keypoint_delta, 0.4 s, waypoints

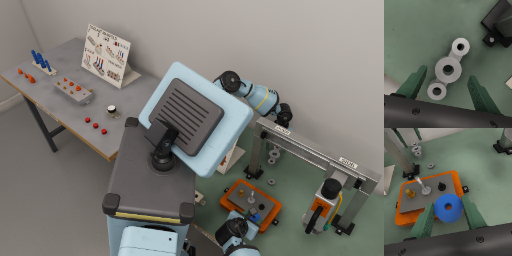R 203 1104 604, 54 59 60, 75 0 -66, 47. L 381 1186 1020, -4 98 -17, -98 0 22, 72. Base. Camera 1248, -2 71 70, 100 3 0

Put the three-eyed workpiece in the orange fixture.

R500500500508499493493499506 L498545497501501498502500500 B500500500
